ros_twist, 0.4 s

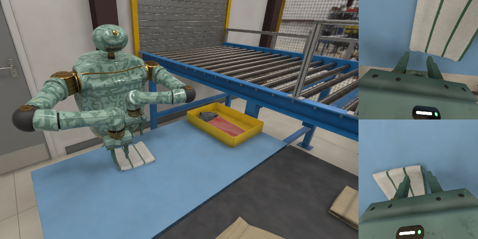R 433 -138 69, 1 1 -100, -13 -99 -2, 45. L 295 14 70, 1 2 -100, -12 -99 -2, 45. Base. Camera 1167 -397 655, -69 56 -46, 62 79 3

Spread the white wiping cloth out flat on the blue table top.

right_twist: {linear: {x: -0.146, y: 0.030, z: 0.005}, angular: {x: -0.03, y: 0.01, z: 0.00}}
right_gripper: {position: 0.045}
left_twist: {linear: {x: 0.186, y: 0.135, z: 0.009}, angular: {x: -0.04, y: 0.00, z: 0.00}}
left_gripper: {position: 0.045}
cmd_vel: {linear: {x: 0.000, y: 0.000}, angular: {z: 0.000}}
